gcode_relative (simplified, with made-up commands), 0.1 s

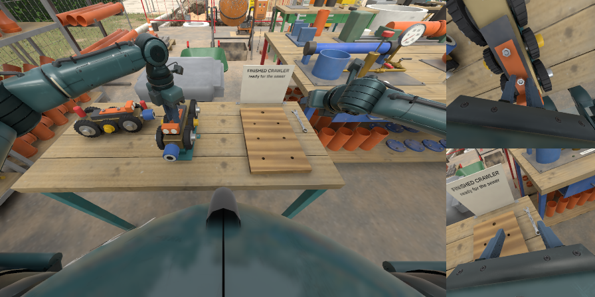R 561 -317 1005, 81 -14 -58, -17 -99 0, 68. L 524 175 964, 0 0 -100, -59 -81 0, 21. Base. Head 0 50. Camera 106 0 1296, 64 0 -77, 0 -100 0

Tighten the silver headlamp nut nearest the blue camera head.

T2 G91 G1 X-0.1 Y0.1 Z0.8 A0.0 B0.0 C9.2 S26.9
